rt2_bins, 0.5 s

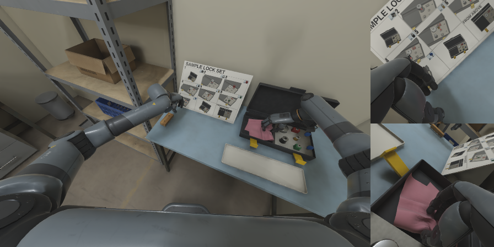R 566 -478 41, 0 0 -100, 38 92 -1, 30, tips 17 23 123, 26 70 125, 6 70 124, -13 40 66. L 662 71 100, 7 -4 -100, -84 53 -8, 34, tips 17 -22 123, 26 -72 125, 6 -72 124, -15 -72 121. Base. Camera 125 3 644, 61 3 -79, 4 -100 0

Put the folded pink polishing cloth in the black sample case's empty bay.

0 129 129 156 130 126 123 185 128 130 128 128 124 127 128 126 128 128 128 128 128 128 128 128 128 128 165 128 128 128 128 128 128 128 128 128 128 128 128 128 128 128
